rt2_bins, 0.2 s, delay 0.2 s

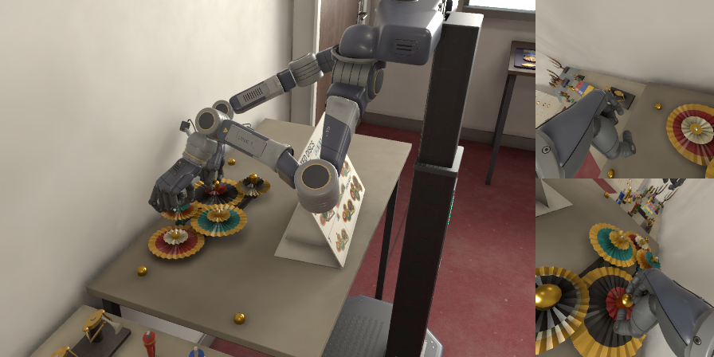R 532 116 849, 0 0 -100, -7 100 0, 19, tips 17 23 106, 17 70 108, 7 44 74, -10 41 65, -21 39 59. L 443 480 1004, -1 0 -100, -54 -84 0, 19, tips 16 -23 107, 17 -71 108, 6 -43 74, -10 -40 66, -21 -39 59. Base. Camera -201 1402 1735, 34 -79 -50, -92 -40 0

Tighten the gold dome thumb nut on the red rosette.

0 130 129 128 128 128 124 229 128 130 128 128 126 128 128 128 128 128 128 128 128 128 128 128 128 128 128 128 128 204 128 128 128 128 128 128 128 128 128 128 128 128 128 128 128 128 128 128
